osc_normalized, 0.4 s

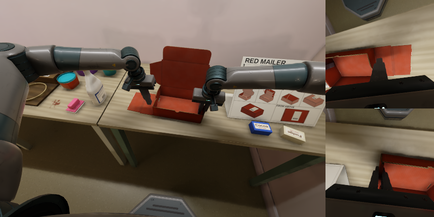R 589 -144 807, 21 -2 -98, 10 99 0, 8. L 603 133 838, 10 -18 -98, 13 98 -17, 0. Base. Camera 131 9 1349, 64 7 -76, 11 -99 0

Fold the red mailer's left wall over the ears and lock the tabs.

[-0.002, 0.002, 0.002, 0.000, 0.000, 0.000, 1.00, 0.160, 0.512, -0.079, 0.193, 0.144, 0.021, 1.00, 0.000, 0.000, 0.000]
